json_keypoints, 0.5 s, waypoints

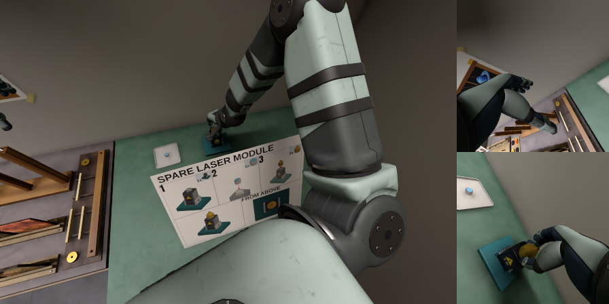R 506 -192 109, -1 0 -100, 100 7 -1, 22, tips 12 23 104, 21 57 105, 4 56 105, -8 36 48. L 525 212 425, 0 0 -100, -100 0 0, 81, tips 13 10 103, 18 -89 104, 3 -89 105, -11 -90 102. Base. Head -29 60. Camera 114 -33 684, 43 -24 -87, -48 -88 0
{"right": {"points": [506.7, -192.6, 229.1, 485.0, -193.5, 109.2, 526.7, -190.8, 109.0], "thumb": [12.3, 22.5, 104.0], "index": [20.9, 57.4, 105.0], "middle": [4.5, 56.4, 104.6], "ring": [-8.3, 35.9, 47.5]}, "left": {"points": [525.0, 212.2, 545.3, 474.4, 212.3, 425.4, 575.0, 212.3, 425.1], "thumb": [12.6, 10.3, 103.3], "index": [17.7, -89.0, 104.3], "middle": [3.4, -89.5, 105.3], "ring": [-10.5, -90.1, 102.1]}, "base": [0.0, 0.0, 0.000], "head": [-0.498, 1.051]}

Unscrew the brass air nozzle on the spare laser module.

{"right": {"points": [508.3, -191.8, 230.4, 500.8, -203.4, 110.4, 511.7, -178.5, 110.4], "thumb": [13.6, 33.7, 101.1], "index": [18.7, 49.8, 103.1], "middle": [5.3, 51.2, 102.8], "ring": [-8.2, 36.0, 47.4]}, "left": {"points": [524.3, 212.1, 545.7, 473.7, 212.0, 425.8, 574.3, 212.0, 425.6]}, "base": [-0.2, 0.1, 0.000]}
